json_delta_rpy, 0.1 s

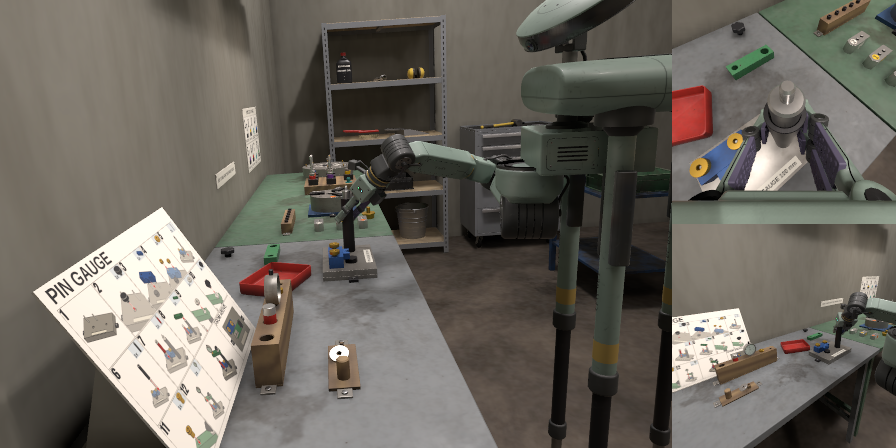R 654 -237 127, 62 -35 -70, -48 -88 1, 30. Base. Camera 448 1100 446, 17 -95 -25, -99 -16 -7

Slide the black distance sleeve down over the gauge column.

{"arm": {"position": {"x": 0.2, "y": -0.7, "z": 0.2}, "rotation": {"roll": -0.2, "pitch": -0.1, "yaw": 0.0}, "grip": 0.38}}
